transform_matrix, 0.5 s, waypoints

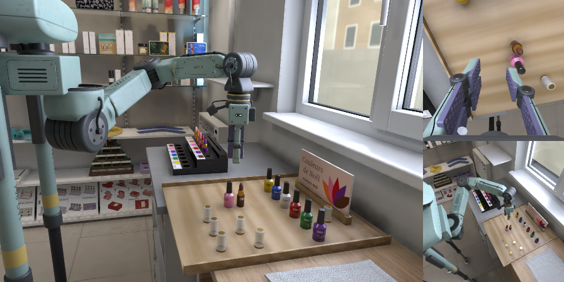R 637 6 143, 0 0 -100, -22 -97 0, 35. Base. Camera 390 -801 402, 21 95 -25, 98 -21 2
matrix: 0.975 -0.224 -0.002 0.637 -0.224 -0.975 0.004 0.006 -0.002 -0.003 -1.000 0.143; gripper: 0.035
base: 0.000 0.000 0.000

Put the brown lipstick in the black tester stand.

matrix: 0.968 -0.250 0.000 0.642 -0.250 -0.968 -0.005 -0.043 0.001 0.005 -1.000 0.108
